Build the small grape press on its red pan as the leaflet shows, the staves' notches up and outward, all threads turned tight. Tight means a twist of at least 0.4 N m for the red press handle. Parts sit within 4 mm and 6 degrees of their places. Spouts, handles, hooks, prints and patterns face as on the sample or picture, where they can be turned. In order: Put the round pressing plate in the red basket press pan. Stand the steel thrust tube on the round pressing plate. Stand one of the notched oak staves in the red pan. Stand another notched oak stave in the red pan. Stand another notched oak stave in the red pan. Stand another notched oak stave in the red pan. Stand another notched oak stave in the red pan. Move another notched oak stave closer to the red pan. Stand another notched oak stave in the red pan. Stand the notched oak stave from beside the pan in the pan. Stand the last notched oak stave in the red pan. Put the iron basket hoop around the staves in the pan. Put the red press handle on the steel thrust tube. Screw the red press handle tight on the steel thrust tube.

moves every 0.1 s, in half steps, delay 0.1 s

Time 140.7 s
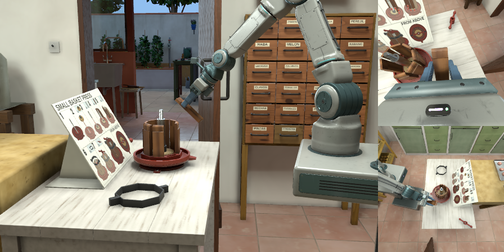C512 R497562644437573525537500593037e593461603

R518474419513518531500e525478455
R514484417513520531500e502486459
R504496412516520531500e475498471
R500502413517520530500
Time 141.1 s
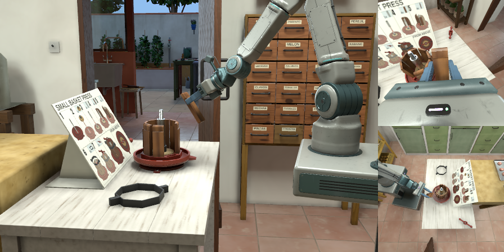C512 R501557628427555541549500587037e598456593

R494512419517522530500
R488518421519522528500
R479528423521522527500
R472534430522522526500
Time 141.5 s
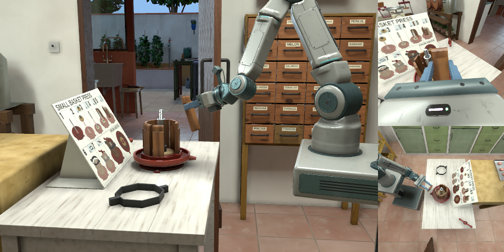C512 R500560611427534559562500578037e584461595

R465542443522522526500
R460546456524522525500e349614474
R453548472524520525500e371612460
R450544487521518522500
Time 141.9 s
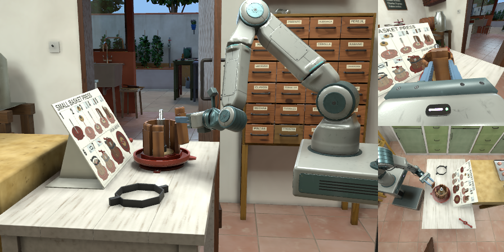C512 R492570600433512574574499567037e553482596

R460536508514512514500
R472524519
R486510514
R495504507500500500500
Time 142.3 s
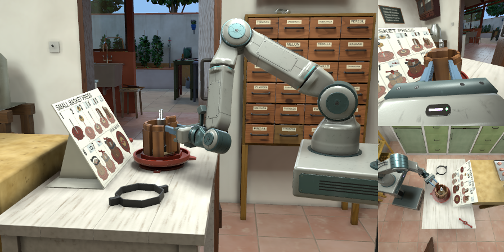C512 R485576601438500579579500562037e538497591

hold
hold
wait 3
R501500502
R501504504498500501500
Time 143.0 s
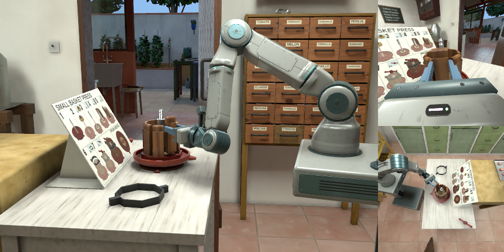C512 R485577602438500579579500562037e538498592

R500508506
R500510506497502500500
R500510506
R500510503
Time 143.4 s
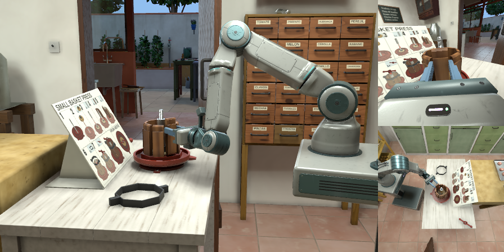C512 R485578603439501579579501561037e538499592

R500510503
R500510500
R500510500
R500512500
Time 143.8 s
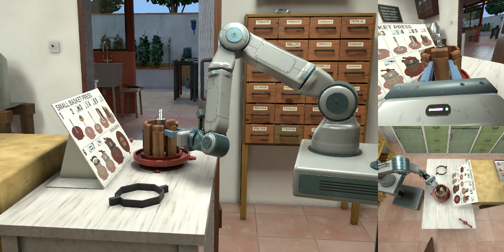C512 R485581603439501579579501561037e537501593

R500512500
R500510500
R500508500
R500510500
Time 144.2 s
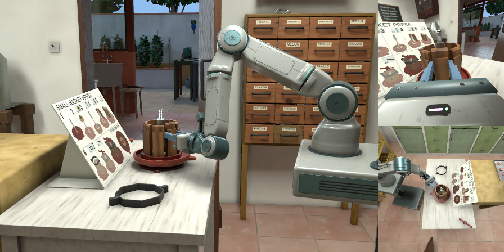C512 R485583603439501579579501561037e536503593

R500508500
hold
R501500502498500501500
hold
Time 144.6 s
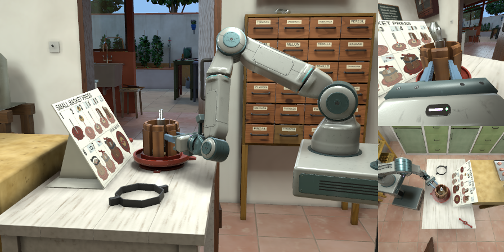C512 R485584603439501579579501561037e535504593

hold
R500500500500500500510
R500500500500500500504
hold
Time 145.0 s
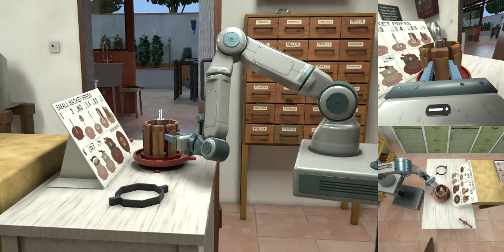C512 R485584603439501579579502561046e535504593

hold
hold
hold
R508488488500498500500
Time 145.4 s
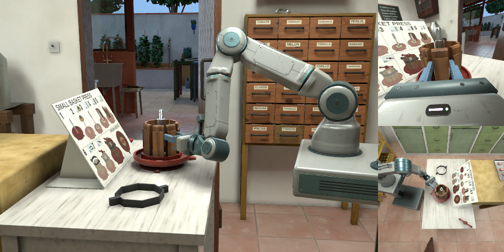C512 R485584603439501579579502561041e535504593

R516480476499496498500
R517478464495486494500
R513484463491476489500
R510490460490468488500
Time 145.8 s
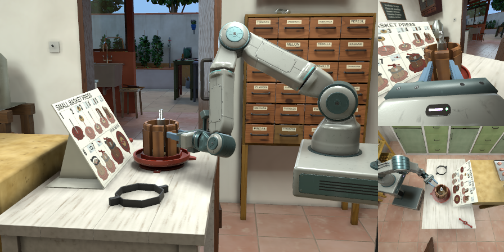C512 R487581598434505575575501566041e537500592

R508496457488466486500
R504500452490464485500
R502502453490464485493
R502508453490464482500
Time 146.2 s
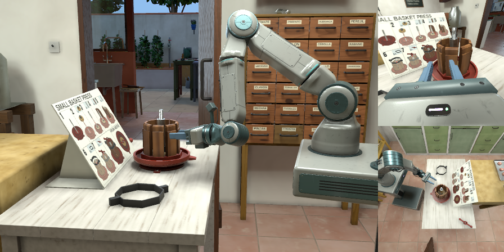C512 R488580589419517556557501582041e543491593

R500512453492466481500
R498514452493466482500
R498516452493464482500
R497518453494464481500
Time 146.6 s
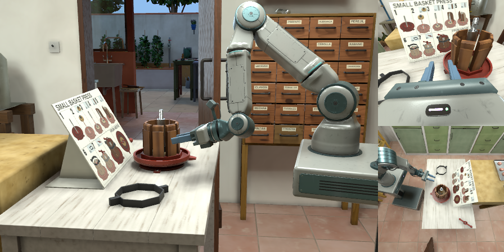C512 R488582579411530533535501594034e549484594

R497518453496466480500
R495520454497466479500
R495520454499466480500
R496522456499466480500
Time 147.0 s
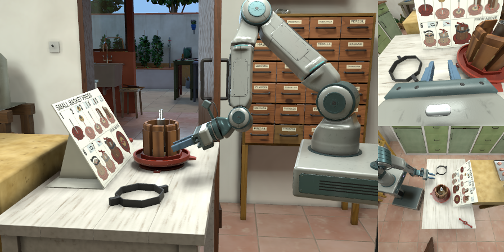C512 R487586569411544510511500599034e554480596

R496522456500466479500
R495522457503466479500
R495522457503466479500
R493522458503466479500
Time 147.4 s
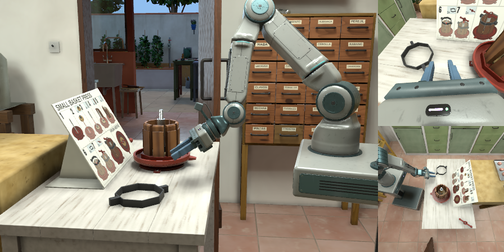C512 R486590560418556489486499599034e557478597

R493522458506466479500
R495524460507466481500
R493524458507466481500
R493522464507468481500
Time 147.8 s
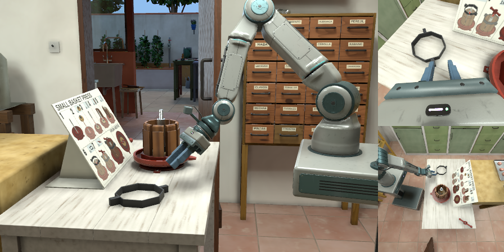C512 R485595551431567473463499593034e557478598

R493518467509470482500
R495514475507478486500
R497508484505484490500
R499504493
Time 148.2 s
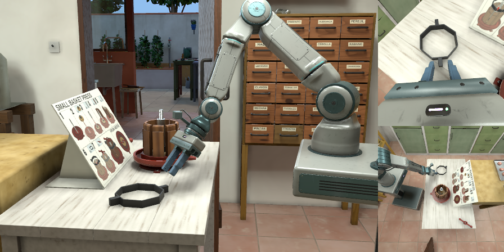C512 R484599545445576465446500584034e554480597

hold
hold
R500500500
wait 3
R495516494
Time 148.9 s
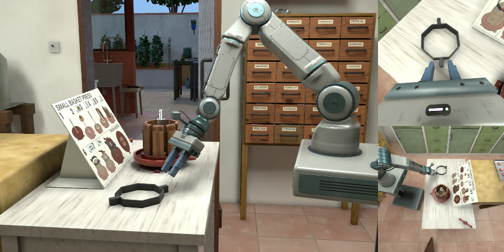C512 R483599544447576464444500583034e554481597

R488532489500502500500
R484544487
R484544487501502502500
R489540493e469528482
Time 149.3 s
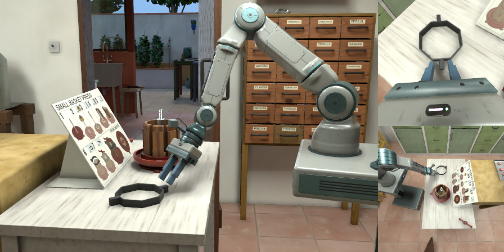C512 R481605542446577464445500583034e549485595

R495532497500502500500
R499516498
hold
R500500500
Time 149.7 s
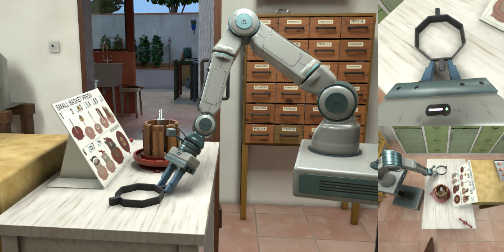C512 R480611541446577465446500584034e544490593

R500500500500500500466
hold
hold
hold
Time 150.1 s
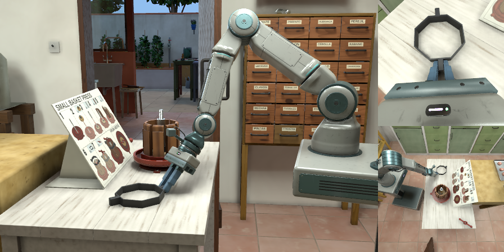C512 R480611541446577465446500584014e544490593

hold
hold
R500486500
R500474500
R500466500
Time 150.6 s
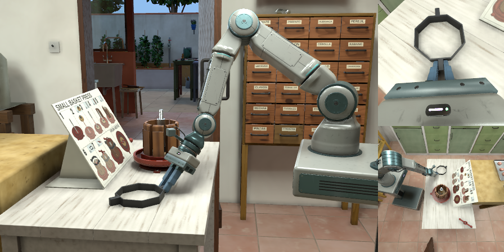C512 R480611541447577465446501584014e545489593

R502466499498500504500
R501476502
hold
hold
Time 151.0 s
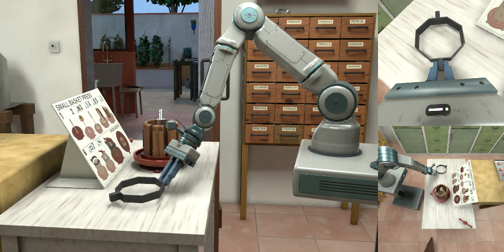C512 R480605541447577466446500584014e548485592

R499496498498500504500
hold
R500496500
hold
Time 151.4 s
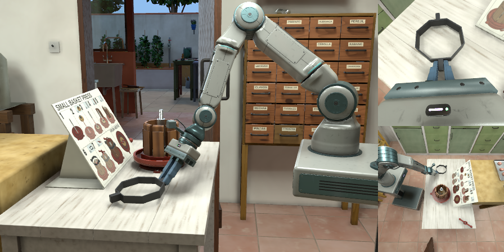C512 R480605541446577465446500584014e548485592

hold
hold
R498496501497500503500
hold
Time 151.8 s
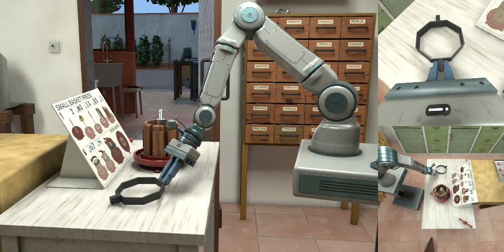C512 R480605541446577465446500584014e548485592

hold
hold
R502504499
R502512499
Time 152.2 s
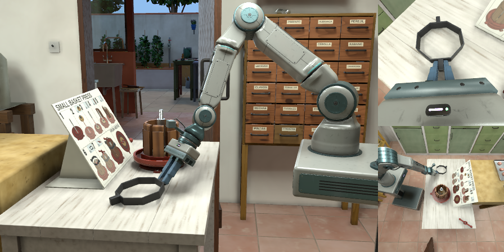C512 R480605541446576465446500584014e548485593

R502520499
R502524499
R502524499
R502520499
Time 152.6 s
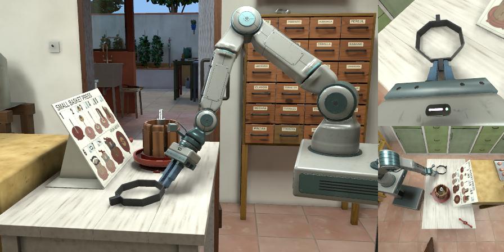C512 R480608541444575464446500584014e546488595

hold
R499506498505498496510
R499504498505498496509
R500504500503500497500
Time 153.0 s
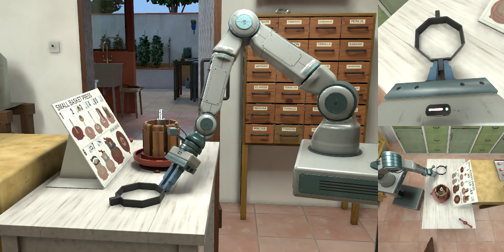C512 R480610541445575464446500584019e545490594

hold
R501500502
R500500500503500495500
R501500502508500488500
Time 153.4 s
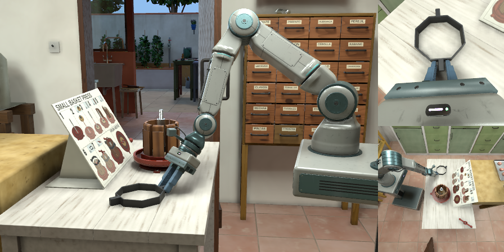C512 R480611541446576465446500584023e544490593

R501500502514500480500
R501500502519500473500
R500498500521502469500
R500498500521502466500
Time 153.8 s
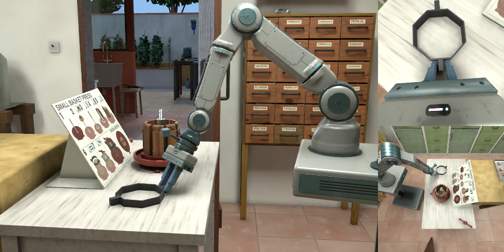C512 R481611541457586472445500584023e545485582

R500500500521502466500
R498500501523500465500e494506413
R498502501522500468500
R500502503522500471500
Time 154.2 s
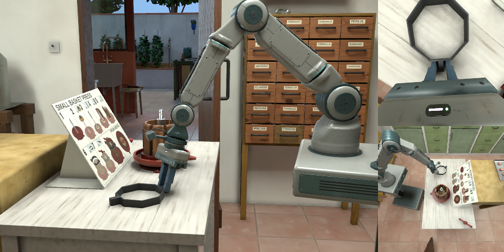C512 R481612541479597486445500584023e544483562

R500502500516500479500
R500500500511502485500
R501500502506502492500
hold
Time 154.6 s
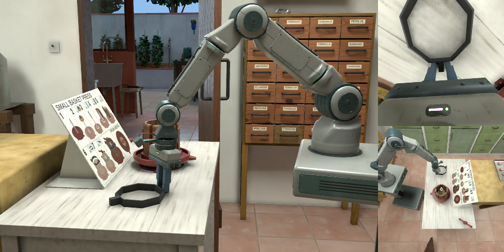C512 R481612541495600497446500584023e542487552

hold
R498500501
hold
hold
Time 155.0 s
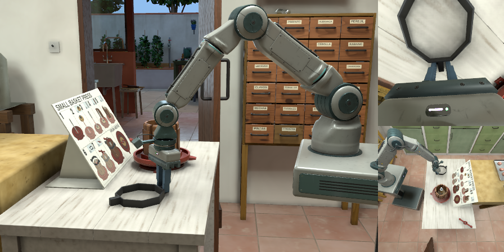C512 R481612541497600499446499584023e542488551

hold
hold
hold
R502502499
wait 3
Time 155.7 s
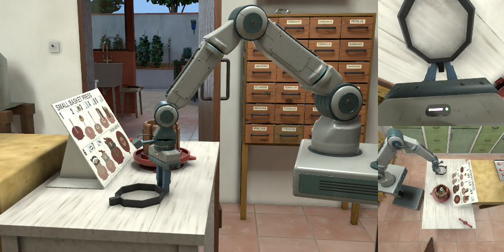C512 R481612541497600499446499584023e542488551

R500504500499500498500
R502508499
R502510499
R502508499498500501500
R499504498
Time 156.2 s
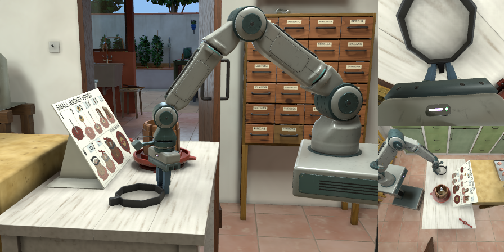C512 R481614541497600498446500584023e541489552

R496502498
hold
R496500498
hold
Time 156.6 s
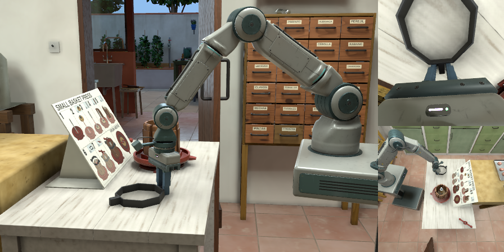C512 R481614541497600498446500584023e541489552

R499500498500500500477
hold
hold
hold
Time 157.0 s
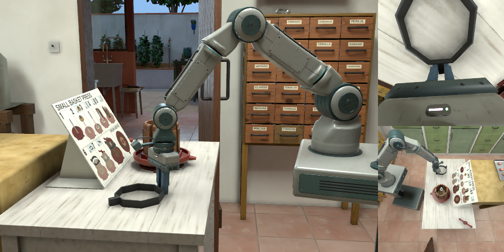C512 R480614541497600498446501584013e541489552

R500500500
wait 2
R500488500
R500476500
R500466500
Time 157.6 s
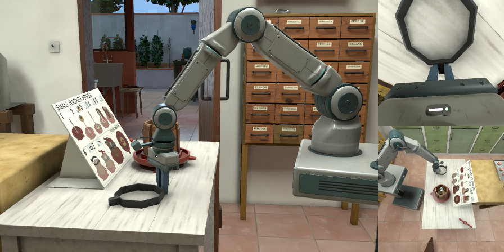C512 R481614541498600497446501584014e541489552

R500466500
R498474501
hold
hold
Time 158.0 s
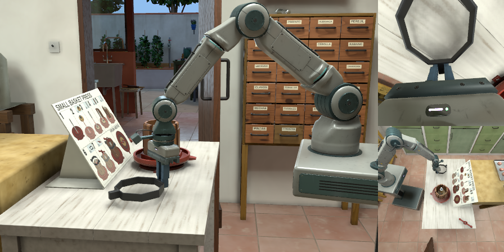C512 R481608541498600498446500584013e543486552

hold
R501480504498498504500
R500460513498494504500
R499434530497486503500
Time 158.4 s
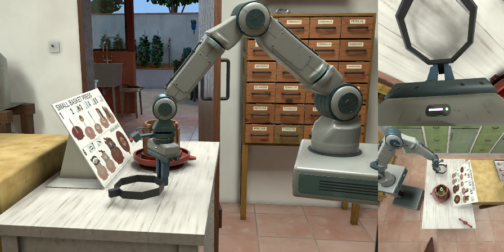C512 R480606541497600498445500583013e544485552

R498420547498480501500
R498410562498476501500
R501410572501476502500
R502416580501476502500e535466554
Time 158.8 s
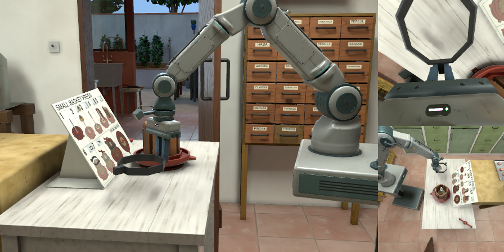C512 R480590551498600497433501574013e550477559

R503422584498476501500
R504428591498476501500
R505432595498476501500
R504440597500476500500
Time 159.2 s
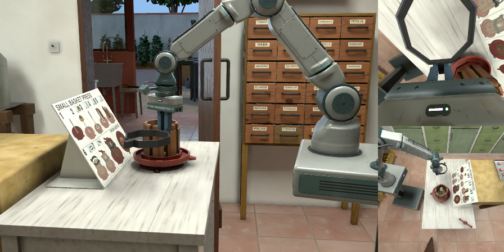C512 R481575569498600497420500561013e558471570

R503444600500476500500
R500448602498476501500
R499450603498476501500
R497456605498476501500
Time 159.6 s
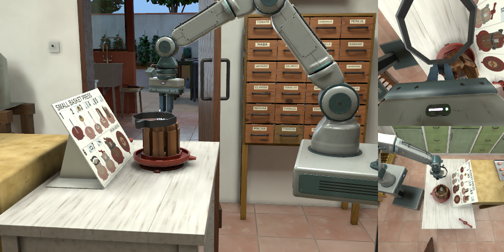C512 R481564590498600496411500545013e562469578

R494462605498476501500
R491468607498476501500
R488478610498476501500
R487500608498476501500e478536561
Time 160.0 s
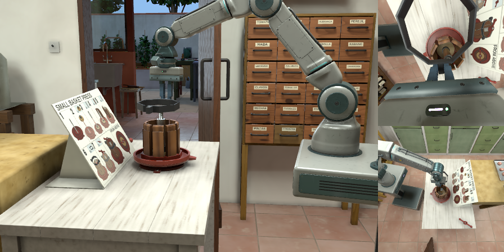C512 R479557612499600496404500528013e562471588

R489522601498478501500e475542563
R492544580498482501500e474542553
R496556554498486501500e478536539
R498554525e484526524
